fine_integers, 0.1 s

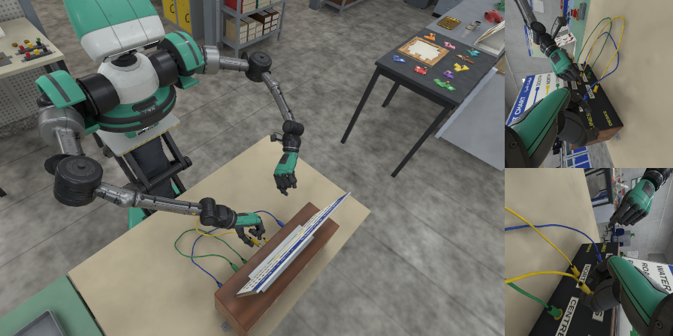R 634 11 119, 62 -3 -79, 3 100 -1, 10, tips 15 29 124, 15 65 125, 6 44 74, -10 40 66, -22 39 59. L 592 236 151, 63 -1 -77, 0 100 -2, 19, tips 15 -23 124, 15 -71 126, 7 -44 74, -10 -40 66, -21 -39 59. Base. Camera 843 -329 991, -38 49 -78, 71 70 9
63428,1068,11921,395,24734,-253,964,1516,2944,12430,1512,6454,12530,646,4362,7404,-1000,3962,6566,-2157,3881,5928,59184,23647,15077,-141,24542,-236,1886,1474,-2327,12444,1532,-7065,12563,669,-4362,7398,-991,-3982,6571,-2147,-3936,5912,0,0,0

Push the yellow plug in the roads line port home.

63252,1083,11880,394,24734,-252,959,1453,2955,12412,1472,6509,12498,640,4375,7339,-1006,3963,6571,-2132,3882,5939,59153,23636,15073,-140,24541,-237,1869,1465,-2310,12436,1529,-7043,12564,660,-4408,7406,-999,-3997,6569,-2093,-3958,5836,6,0,-1
